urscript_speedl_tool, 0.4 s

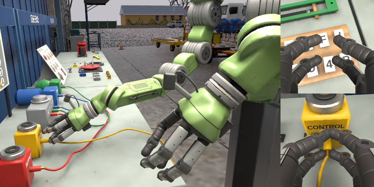R -314 362 744, -86 47 -18, -20 1 98, 0, tips 18 0 146, 18 8 148, -18 9 146, -18 -9 146. L 25 228 363, -64 77 3, 4 0 100, 16, tips 18 16 147, 18 -16 147, -18 -16 147, -18 16 146. Base. Camera 427, 0 28 96, 100 1 0

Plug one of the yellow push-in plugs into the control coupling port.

speedl(in_tool([0.000, 0.000, 0.000, 0.00, 0.00, 0.00]), a=5) # right
rq_move(255) # right
set_thumb([0.000, 0.000, 0.000]) # right
set_index([0.000, 0.000, 0.000]) # right
set_middle([0.000, 0.000, 0.000]) # right
set_ring([0.000, 0.000, 0.000]) # right
speedl(in_tool([0.000, 0.000, 0.000, 0.00, 0.00, 0.00]), a=5) # left
rq_move(222) # left
set_thumb([0.000, 0.000, 0.000]) # left
set_index([0.000, 0.000, 0.000]) # left
set_middle([0.000, 0.000, 0.000]) # left
set_ring([0.000, 0.000, 0.000]) # left
set_base([0.000, 0.000, 0.000])
